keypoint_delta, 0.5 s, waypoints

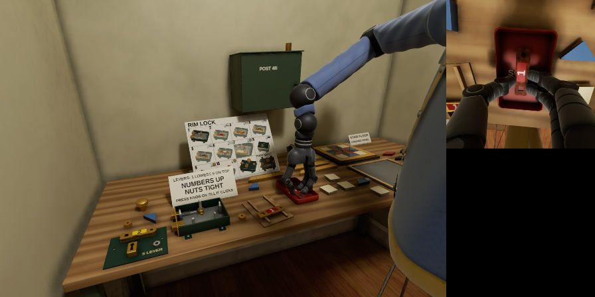R 272 457 770, -5 100 -1, 96 5 28, 20, tips 0 -21 177, 15 21 178, -15 21 178. Base. Camera 484, -2 34 94, 100 5 0

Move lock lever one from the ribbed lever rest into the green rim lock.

R475443477511501489492501507t500500500i500498500m500498500 B500499500
